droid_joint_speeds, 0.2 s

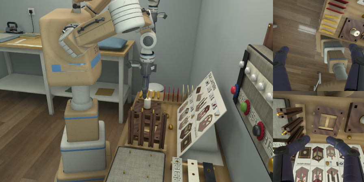R joints 129 47 -119 129 -74 20 97, 312 -302 242, 1 1 -100, 31 95 1, 34, tips 0 -26 146, 0 24 146. L joints 141 5 -135 77 -66 57 -117, 434 186 380, 0 0 -100, 0 -100 0, 126, tips 0 75 146, 0 -74 147. Torso joints 597. Base. Camera 127 -1153 668, 15 89 -43, 99 -15 3

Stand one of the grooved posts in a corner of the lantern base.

[0.63, 0.74, -0.58, 0.11, -0.24, 0.06, -0.75, 0.72, 0.000, 0.000, 0.000, 0.000, 0.000, 0.000, -0.01, 0.00, 0.00, 0.00, 0.00, -0.01, 0.00, 0.00, 0.000, 0.000, 0.000, 0.000, 0.000, 0.000, 0.002, 0.000, 0.000, 0.00]
